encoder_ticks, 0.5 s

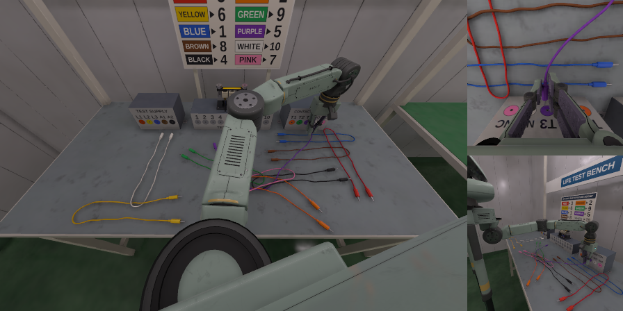R joints 21 97 88 64 -95 -95 -67, 613 -515 54, 0 0 -100, 31 95 0, 11. Torso joints 604. Base. Head -18 52. Camera 228 -23 526, 59 -19 -79, -31 -95 0
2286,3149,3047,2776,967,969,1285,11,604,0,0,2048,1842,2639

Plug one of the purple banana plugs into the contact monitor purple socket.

2279,3151,3044,2783,966,966,1267,6,604,0,0,2048,1843,2639
